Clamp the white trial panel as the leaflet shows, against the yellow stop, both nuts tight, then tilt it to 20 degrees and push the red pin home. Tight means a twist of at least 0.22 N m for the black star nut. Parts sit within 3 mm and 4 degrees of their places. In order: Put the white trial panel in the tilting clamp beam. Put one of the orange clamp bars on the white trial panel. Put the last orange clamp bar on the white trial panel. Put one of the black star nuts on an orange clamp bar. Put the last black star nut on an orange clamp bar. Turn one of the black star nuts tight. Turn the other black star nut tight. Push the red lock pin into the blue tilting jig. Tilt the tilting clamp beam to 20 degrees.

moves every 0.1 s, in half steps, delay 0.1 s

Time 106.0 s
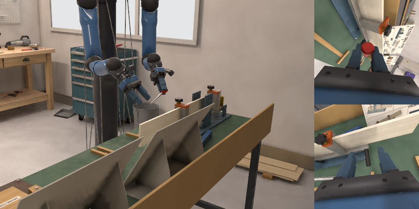C516 R492610633567564463443513419054e415579726 L514607683525560424536422449027e490584806

R524586524507500496500 L518524566471442576500
R524580516 L518524566473444575500
R519574507501500498500 L519524563473444575500
R513560500 L519524563473444575500
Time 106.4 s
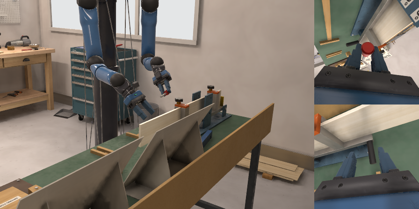C516 R497629637569563465444517419054e417579725 L518613698524558422588453492027e487585821

R510544499 L517526564473444577500
R506522498 L517526564473444577500
R500506500 L517524564473446577500
L518522566473446577500
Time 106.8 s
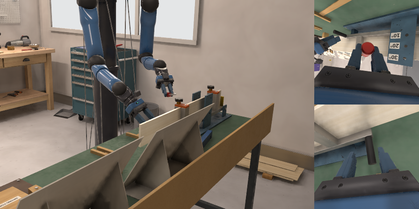C516 R498635636569563465444517419054e418578724 L522618712523556421592513536027e482583834

L520524565473446577500
L527526555474450575500
L536528542477454568500
L542524514486470544500
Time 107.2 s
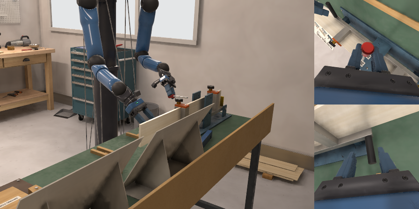C516 R498635637569563465444517419054e418578724 L529624724523554419549565557027e474581839

L541518490493488519500
L525510486
hold
hold
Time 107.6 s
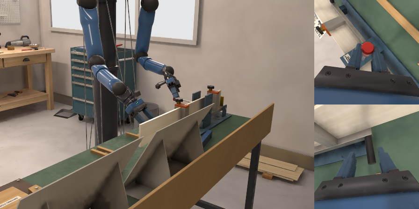C516 R498635636569563465444517419054e418578724 L534627722522554419540571558027e475582834

L499496502500500500500
hold
hold
hold
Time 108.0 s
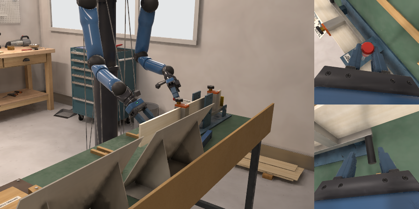C516 R498635637569563465444517419054e418578724 L534626723522554419540571558027e475582834

hold
R501500498 L499500498
L499500498
L499500498
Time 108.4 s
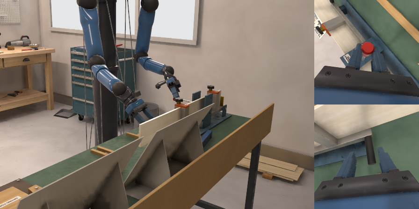C516 R498635636569563465444517419054e418578723 L534627722522554419540571558027e475582834

R500500500
hold
hold
R510514493502500499500
R521528487
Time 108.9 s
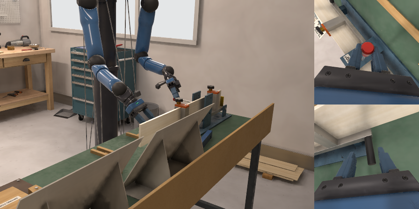C516 R499636636569563465444517419054e418578723 L534627722522554419540571558027e475582834

R524534484500498500500
R521536485 L500500500
R514532490
R505526496
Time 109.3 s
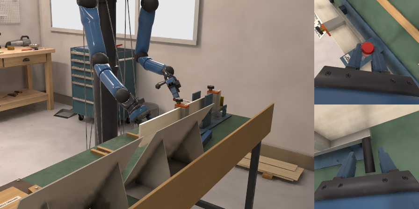C516 R504643632570563466445518419054e424573715 L534627722522554419540571558027e475582834

R500514500
hold
hold
R500500500501500502460
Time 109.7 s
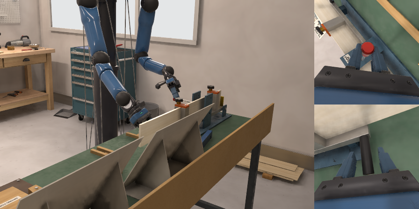C516 R504646632570563466444518419054e426571712 L534627722522554419540571558027e475582834

R500500500
hold
hold
hold
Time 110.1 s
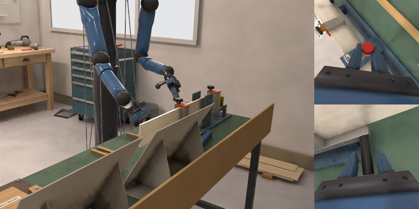C516 R504646632569564466444517419028e426571712 L534627722522554419540571558027e475582834

hold
hold
hold
R501470502496500501500
R501440502491500505500
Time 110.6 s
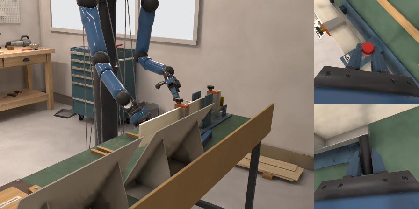C516 R504645632569564466444517419027e425572714 L534627722522554419540571558027e475582834

R503416503488498508500
R504406505485498507500
R506402507483500507500
R507406510485500507500
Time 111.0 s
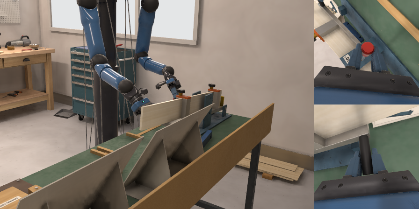C516 R504628633564566460443504418027e422577722 L534627722522554419540571558027e475582834

R510410512485498507500
R510412514485498507500
R512408517485498507500
R514406519485498507500
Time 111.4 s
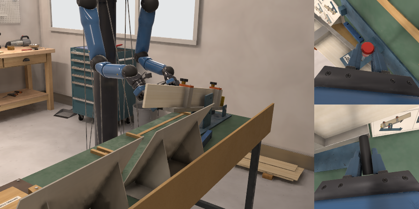C516 R506611635559565453443492418027e422578726 L534627721522554419540571558027e475582834

R515408521485498507500
R517412522487498506500
R515424521489498505500
R514438519490498503500
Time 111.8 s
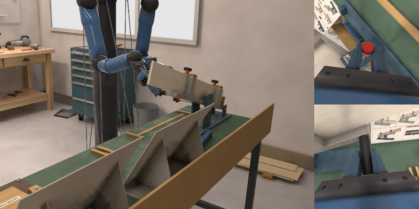C516 R508595638555564447444481419027e424578727 L534627722522554419540571558027e475582834

R510460512
R506476507498498499500
hold
hold
L505498496
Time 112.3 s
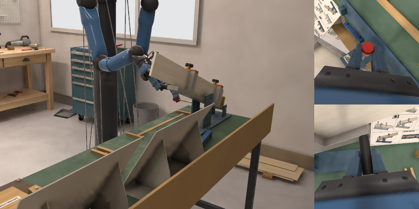C516 R509592639554564446445479420027e425578728 L534627722522554419540571558027e475582834

L510498493
L512498490501498502500
L512498490
L512498492
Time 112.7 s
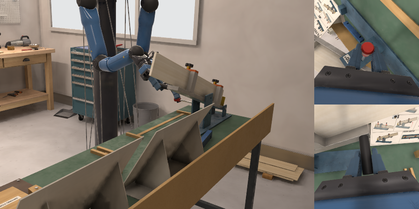C516 R509592639554564446445479420027e425578728 L536627719523554419539571559027e477583831

L513498494
L508498498
hold
hold
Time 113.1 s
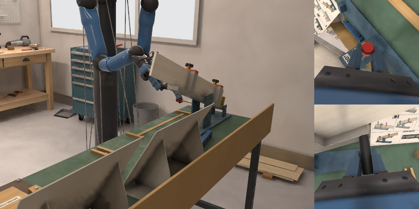C516 R509592639555564446445479419027e425578728 L538627718523554419539571559027e478583830

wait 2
L499498504
L500498506
hold
L502498506
hold
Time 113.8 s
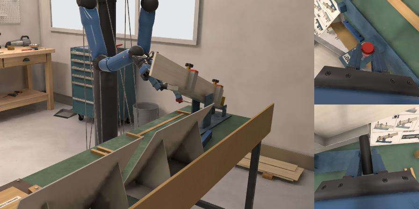C516 R509592639555564446445479419027e425578728 L538627718522554419540571559027e478583830

hold
L519498492
L536498481
L543498477
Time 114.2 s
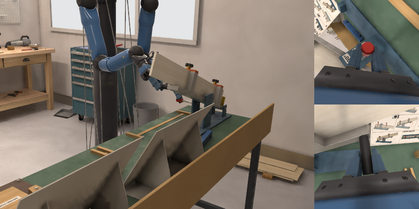C516 R509592639555564446445479419027e425578727 L541627716522554419540571558027e480584826

L543498477
L541498477
L538498480
L529498485
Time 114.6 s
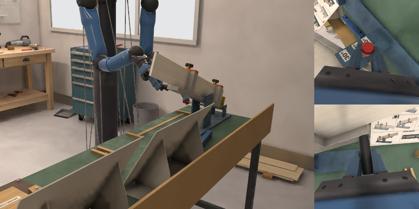C516 R509592639555564446445479419027e425578728 L549627711522554419540571558027e485585820

L522496489
L520498492
L520498492
L520498492
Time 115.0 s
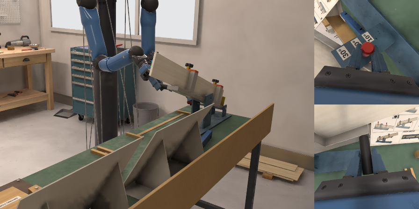C516 R509592639555564446445479419027e425578728 L555627707522554419540571558027e490585814

L519498494
L512498498
hold
hold
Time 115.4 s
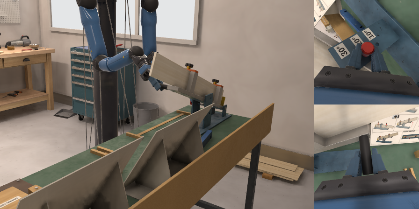C516 R509592639555564446445479419027e425578728 L558627705522554419540571558027e492585812

R502492501
R502502499501498498500
R499506498503500497500
R500504500503500497500
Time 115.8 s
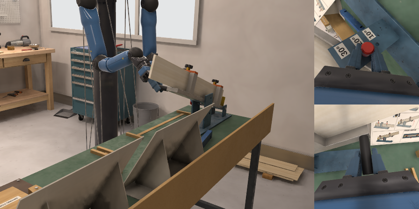C516 R508595639556564447445481419027e424578727 L558627705522554419539571559027e492585812

R500500500
R500498500501500498500
R500498500501500498500
R501496502501500498500
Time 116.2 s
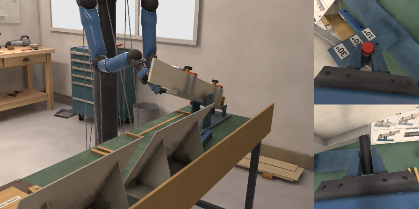C516 R508596638556564448445482419027e424578727 L558627705522554419540571558027e492585812

hold
hold
R502502499501500498525 L502494506500498500525
hold
